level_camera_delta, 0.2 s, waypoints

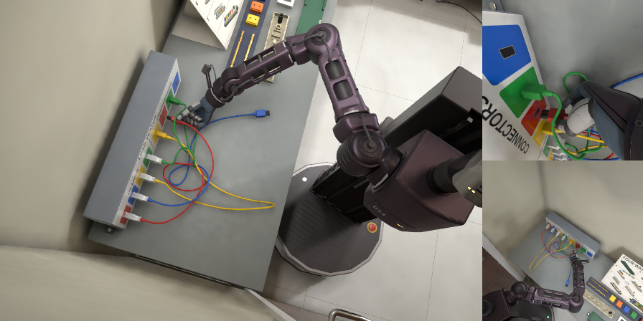R -117 1046 421, -88 1 -47, 5 100 -6, 7, tips 9 26 104, 13 54 105, 6 38 53, -9 36 47, -18 35 43. Base. Camera 1915, 6 96 27, 100 -6 0

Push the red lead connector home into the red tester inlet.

R498499501499501500493t507532485i505470485m500500500r501499500l500500500 B500500499
